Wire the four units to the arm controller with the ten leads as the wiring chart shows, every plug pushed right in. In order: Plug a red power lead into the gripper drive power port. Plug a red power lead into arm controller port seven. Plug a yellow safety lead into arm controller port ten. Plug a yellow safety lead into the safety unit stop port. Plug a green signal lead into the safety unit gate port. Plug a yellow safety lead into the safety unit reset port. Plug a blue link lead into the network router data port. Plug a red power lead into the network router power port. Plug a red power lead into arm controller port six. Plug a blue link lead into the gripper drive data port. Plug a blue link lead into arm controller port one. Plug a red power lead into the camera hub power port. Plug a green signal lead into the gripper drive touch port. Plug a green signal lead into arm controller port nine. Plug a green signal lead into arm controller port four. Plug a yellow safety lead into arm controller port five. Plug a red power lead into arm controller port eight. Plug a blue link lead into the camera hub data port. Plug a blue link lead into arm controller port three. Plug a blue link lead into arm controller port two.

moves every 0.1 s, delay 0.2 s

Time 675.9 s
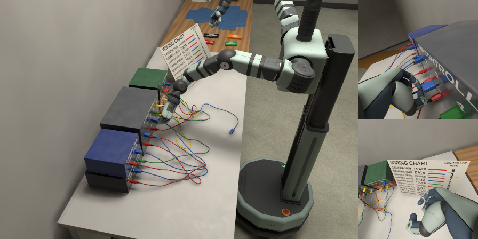C541 R551683660491552415444568548014t514520591i514558591m506536562r492534555e637641678 L475746527451587508509496600000t514470591i518456592m506463553r492464547e553665534

L499499501501500506500i505519484
L497498501501500505500r500500499
L495498502m500499499
L493498502
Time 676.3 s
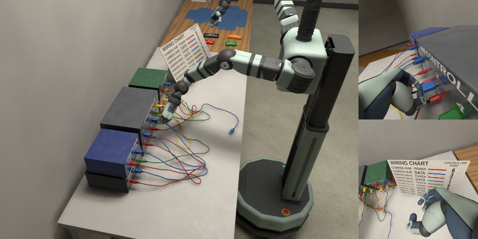C541 R551683660491552415444568548014t514520591i514558591m506536562r492534555e637641679 L474745528445583508508496600000t512469590i516456591m506463554r492464548e553665534

L492497503
L491496504500501501500
L489497504
L490498503
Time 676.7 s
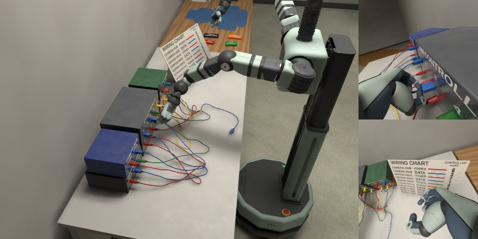C541 R552683660491552415444568548014t514520591i514558591m506536562r492534555e637641678 L473745528445583508508496600000t512468590i516456591m506462553r492464547e553668535

L491496503
L491496503
hold
hold
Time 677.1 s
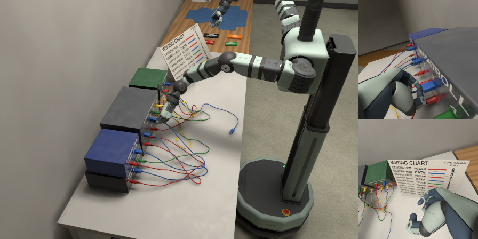C541 R552682660491552415444568548014t514520591i514558591m506536562r492534555e637641678 L472745528445583508508496600000t512468590i516456591m506462553r492464547e553669535

L496498500
L501499498t506480486
L502499498t504486491i503513490m500501502r500501502
L501499499t503499498i500498498m500501503r500501504
